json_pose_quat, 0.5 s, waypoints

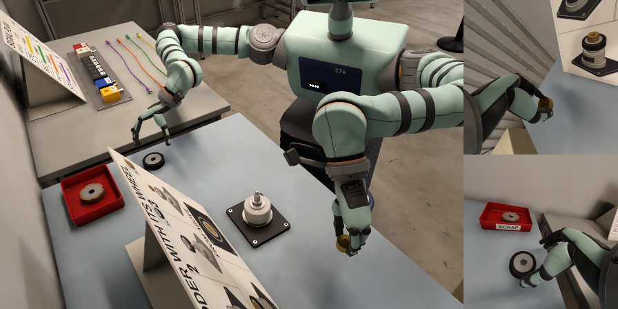R 587 -321 60, 39 21 -90, 49 -87 0, 74, tips 13 -4 104, 18 83 105, 3 82 105. L 682 236 133, 0 0 -100, -68 -74 0, 13, tips 12 -21 104, 12 -56 106, 6 -37 53. Base. Camera 1042 286 619, -61 -45 -65, -55 83 -6
{"right": {"position": [0.587, -0.321, 0.060], "rotation": [0.055, -0.943, -0.245, -0.219], "gripper": 0.074, "thumb": [0.013, -0.004, 0.104], "index": [0.018, 0.083, 0.105], "middle": [0.003, 0.082, 0.105]}, "left": {"position": [0.682, 0.236, 0.133], "rotation": [0.001, -0.932, 0.364, -0.001], "gripper": 0.013, "thumb": [0.012, -0.021, 0.104], "index": [0.012, -0.056, 0.106], "middle": [0.006, -0.037, 0.053]}, "base": [0.000, 0.000, 0.000]}

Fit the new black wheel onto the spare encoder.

{"right": {"position": [0.605, -0.308, 0.015], "thumb": [0.013, -0.005, 0.104], "middle": [0.003, 0.083, 0.105]}, "left": {"gripper": 0.000, "thumb": [0.014, -0.036, 0.100], "index": [0.014, -0.042, 0.102], "middle": [0.006, -0.038, 0.053]}}
